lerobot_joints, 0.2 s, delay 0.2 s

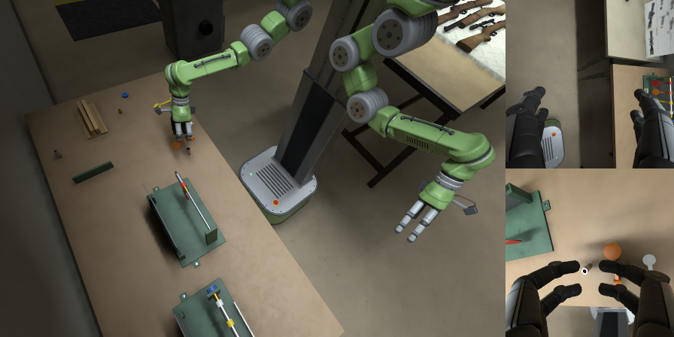R joints 5 -14 63 42 43 -94 129, 555 -175 90, 24 23 -94, -26 -92 -29, 24, tips 18 -20 131, 18 20 131, -18 20 131, -18 -19 131. L joints 85 -38 79 76 65 -119 139, 217 589 261, 43 27 -86, 90 -13 41, 126, tips 18 74 147, 18 -74 147, -18 -74 147, -18 74 147. Torso joints 839. Base. Camera 805 427 948, -40 -33 -86, -77 62 12
{"right_j1.pos": 5.0, "right_j2.pos": -14.0, "right_j3.pos": 62.7, "right_j4.pos": 42.1, "right_j5.pos": 42.9, "right_j6.pos": -93.6, "right_j7.pos": 128.6, "right_grip.pos": 19, "right_thumb_x.pos": 18.4, "right_thumb_y.pos": -20.0, "right_thumb_z.pos": 130.9, "right_index_x.pos": 18.4, "right_index_y.pos": 19.9, "right_index_z.pos": 130.5, "right_middle_x.pos": -18.4, "right_middle_y.pos": 19.6, "right_middle_z.pos": 130.7, "right_ring_x.pos": -18.4, "right_ring_y.pos": -19.4, "right_ring_z.pos": 130.7, "left_j1.pos": 85.1, "left_j2.pos": -37.6, "left_j3.pos": 78.8, "left_j4.pos": 76.0, "left_j5.pos": 64.9, "left_j6.pos": -119.5, "left_j7.pos": 138.8, "left_grip.pos": 100, "left_thumb_x.pos": 18.4, "left_thumb_y.pos": 74.0, "left_thumb_z.pos": 146.6, "left_index_x.pos": 18.4, "left_index_y.pos": -74.1, "left_index_z.pos": 146.5, "left_middle_x.pos": -18.4, "left_middle_y.pos": -74.1, "left_middle_z.pos": 146.5, "left_ring_x.pos": -18.4, "left_ring_y.pos": 74.1, "left_ring_z.pos": 146.5, "t1.pos": 839.1, "forward.pos": 0.0, "left.pos": 0.0, "turn_left.pos": 0.0}

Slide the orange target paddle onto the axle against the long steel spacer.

{"right_j1.pos": 1.5, "right_j2.pos": -5.2, "right_j3.pos": 56.8, "right_j4.pos": 33.9, "right_j5.pos": 32.7, "right_j6.pos": -100.4, "right_j7.pos": 125.9, "right_grip.pos": 19, "right_thumb_x.pos": 18.4, "right_thumb_y.pos": -20.2, "right_thumb_z.pos": 131.0, "right_index_x.pos": 18.4, "right_index_y.pos": 19.8, "right_index_z.pos": 130.6, "right_middle_x.pos": -18.4, "right_middle_y.pos": 19.8, "right_middle_z.pos": 130.8, "right_ring_x.pos": -18.4, "right_ring_y.pos": -19.6, "right_ring_z.pos": 130.8, "left_j1.pos": 85.2, "left_j2.pos": -37.6, "left_j3.pos": 78.9, "left_j4.pos": 76.0, "left_j5.pos": 65.0, "left_j6.pos": -119.5, "left_j7.pos": 138.8, "left_grip.pos": 100, "left_thumb_x.pos": 18.4, "left_thumb_y.pos": 74.0, "left_thumb_z.pos": 146.6, "left_index_x.pos": 18.4, "left_index_y.pos": -74.1, "left_index_z.pos": 146.5, "left_middle_x.pos": -18.4, "left_middle_y.pos": -74.1, "left_middle_z.pos": 146.5, "left_ring_x.pos": -18.4, "left_ring_y.pos": 74.1, "left_ring_z.pos": 146.5, "t1.pos": 839.1, "forward.pos": 0.0, "left.pos": 0.0, "turn_left.pos": 0.0}
